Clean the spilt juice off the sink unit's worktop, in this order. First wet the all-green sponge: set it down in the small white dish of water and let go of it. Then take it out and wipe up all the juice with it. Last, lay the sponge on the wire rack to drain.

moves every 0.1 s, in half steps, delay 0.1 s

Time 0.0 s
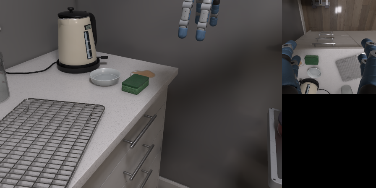C529 R529530384501600500458500409126t518426647i518574647m482574647r482426647e621447379

hold
R497504506500504500500t500504500i500496500m500496500r500504500
R493510513500512500500t500507500i500493500m500493500r500507500
R484518521500522500500t500510500i500491500m500491500r500509500
R478524529500530500500t500510500i500490500m500490500r500510500
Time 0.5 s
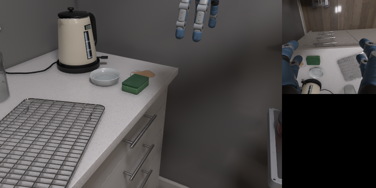C529 R528532387501600500450500414116t518434647i518566647m482566647r482434647e619447379

R475528535500534500500t500508500i500490500m500490500r500510500
R475530538500536500500t500506500i500489500m500489500r500510500
R473530538500538500500t500505500i500489500m500489500r500511500
R474530536501538501500t500506500i500496500m500496500r500504500
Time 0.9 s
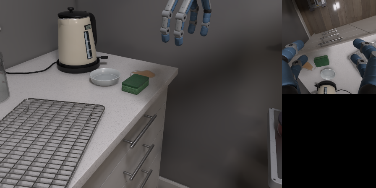C529 R522538395501600499429500430093t518443647i518553647m482553647r482446647e611447381

R474530536501536501500t500507500i500496500m500496500r500504500
R475530538500536500500t500499500i500495500m500495500r500505500
R473530538500536500500t500509501i500479499m500479499r500521499
R473528538501538501500t500499500i500499500m500499500r500501500
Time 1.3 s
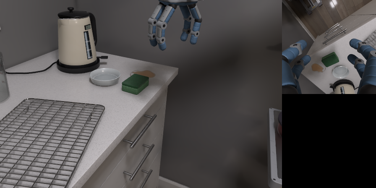C529 R517545403501600499412500452079t518449647i518544647m482544647r482456647e602448383

R474530536501538501500t500502500
R475530538500536500500t500501499i500508500m500508500r500492500
R474530536500536500500t500501499i500504499m500504499r500496499
R475530538501538501500
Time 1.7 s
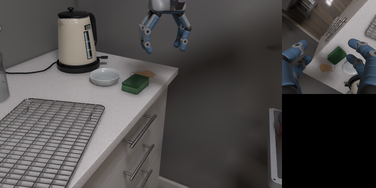C529 R511551411501600499402500478079t518452647i518547647m482547647r482452647e594450387

R474530536501536501500
R474528536500536500500i500501500m500501500r500499500
R474528536500536500500
R477528534501538501500
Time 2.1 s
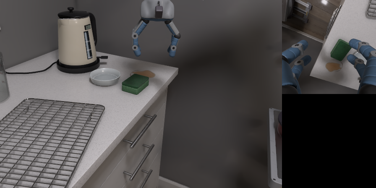C529 R506557419500600499400501506082t518451646i518549646m482549646r482451646e585452391

R478528532501538501500
R480526531500536500500
R480524528500534500500
R483520522501534501500
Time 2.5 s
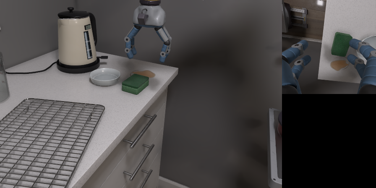C529 R501563425500600500405500533082t518451646i518549646m482549646r482451646e578455395

R486522522501528501500
R484524524500516500500
R477536531500508500500
R471550539
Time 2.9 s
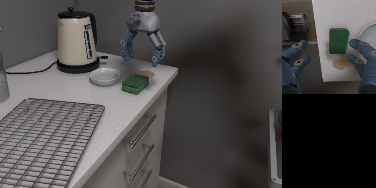C529 R497569431500600500411500546082t518451646i518549646m482549646r482451646e572459399

R474556539
R481546529
R490526515
R496510507
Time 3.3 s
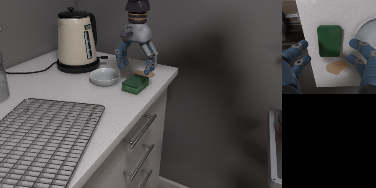C529 R493578437500600500411500546082t518451646i518549646m482549646r482451646e565464404

hold
hold
R501504499
R501518499
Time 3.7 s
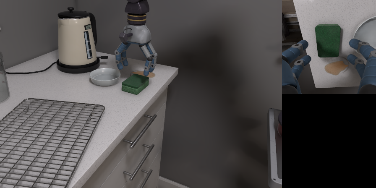C529 R493579438500600500411500546082t518451646i518549646m482549646r482451646e565464404

R501534499
R503544500
R503544500
R503540500
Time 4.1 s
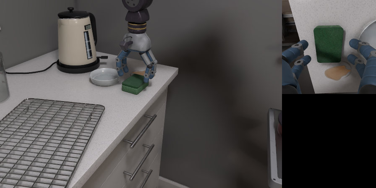C529 R493587437500600500411500546082t518451646i518549646m482549646r482451646e561467405

R500532500
R500518500
hold
hold
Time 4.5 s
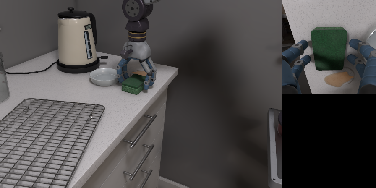C529 R494592437500600500411500546082t518451646i518549646m482549646r482451646e559468406

hold
Rt500504500i500496500m500496500r500504500
Rt500508500i500493500m500493500r500507500
Rt500510500i500490500m500490500r500510500
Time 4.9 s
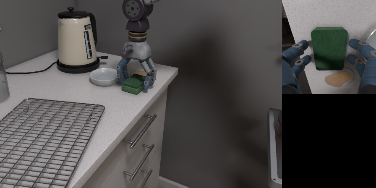C529 R494591437500600500411500546075t518455646i518546646m482546646r482454646e559468406

Rt500509500i500489500m500489500r500511500
Rt500509500i500488500m500488500r500512500
Rt500504500i500495500m500495500r500505500
Rt500505500i500495500m500495500r500505500
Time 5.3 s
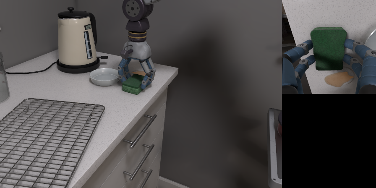C529 R494591437500600500411500546056t518464647i518536647m482536647r482464647e559468406

Rt500505500i500495500m500495500r500505500
hold
Rt500503499i500495499m500495499r500505499
Rt500507498i500489498m500489498r500511498
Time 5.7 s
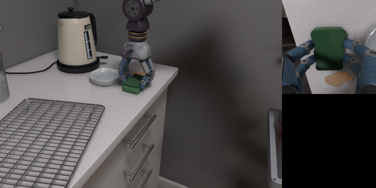C529 R494591437500600500411500546053t518466647i518535647m482535647r482465647e559468406

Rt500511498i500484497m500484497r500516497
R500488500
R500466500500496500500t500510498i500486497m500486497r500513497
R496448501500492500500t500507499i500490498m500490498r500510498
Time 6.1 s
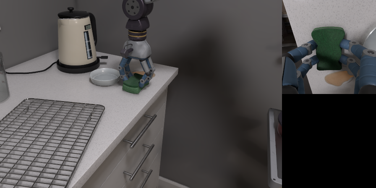C529 R494588437500600500411500545039t518472646i518527646m482527646r482473646e561467406

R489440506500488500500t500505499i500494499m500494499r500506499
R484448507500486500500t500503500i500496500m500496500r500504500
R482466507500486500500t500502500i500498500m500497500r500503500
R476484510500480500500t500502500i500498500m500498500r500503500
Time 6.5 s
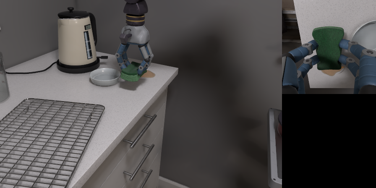C529 R491578439500600500407500537040t518472646i518528647m482528647r482472647e563465404

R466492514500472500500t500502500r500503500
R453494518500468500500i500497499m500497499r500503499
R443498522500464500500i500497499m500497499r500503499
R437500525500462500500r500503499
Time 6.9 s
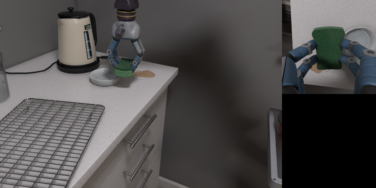C529 R481576442500600500401500514044t518470647i518530647m482530647r482470647e557470407

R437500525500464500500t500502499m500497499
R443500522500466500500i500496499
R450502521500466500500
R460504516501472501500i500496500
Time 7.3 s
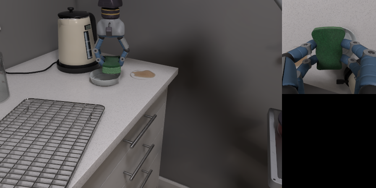C529 R469576447500600499401500487046t518469647i518531647m482531647r482469647e548478411

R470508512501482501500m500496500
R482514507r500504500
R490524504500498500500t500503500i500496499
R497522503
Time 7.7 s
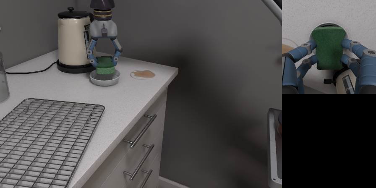C529 R464580449500600500402500479047t518469647i518532647m482532647r482468647e544483412

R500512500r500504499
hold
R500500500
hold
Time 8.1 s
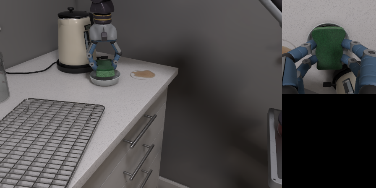C529 R464581449500600500402500479047t518469647i518532647m482532647r482468647e544483413

R501506501
R500516503
R501522504
R500524503
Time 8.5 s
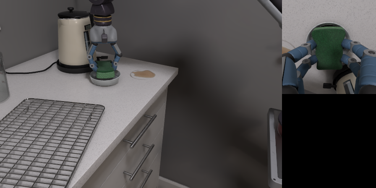C529 R464584450500600500402500479047t518469647i518532647m482532647r482468647e543484413

R500522500
R500518500
R500512500
R500510500
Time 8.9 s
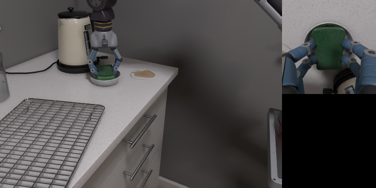C529 R464588450500600500402500479047t518469647i518532647m482532647r482468647e542486414

R500508500
R500506500
R500506500
hold
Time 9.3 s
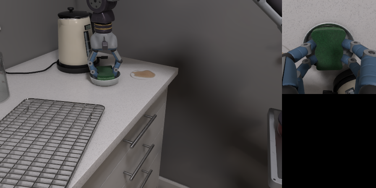C529 R464589450500600500402500479047t518469647i518532647m482532647r482468647e542486414

R500504500
hold
hold
R500498500
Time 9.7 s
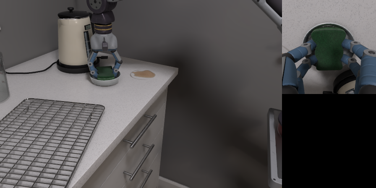C529 R464589450500600500402500479047t518469647i518532647m482532647r482468647e542486414

R500496500
R500492500
R500492500
hold
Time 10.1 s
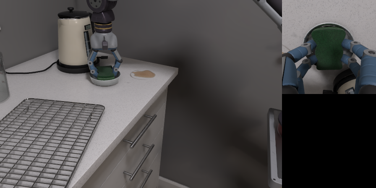C529 R464588450500600500402500479047t518469647i518532647m482532647r482468647e542486414

hold
hold
Rt500503499m500496499r500503499
R500498500t500497500i500503500m500502500r500497500
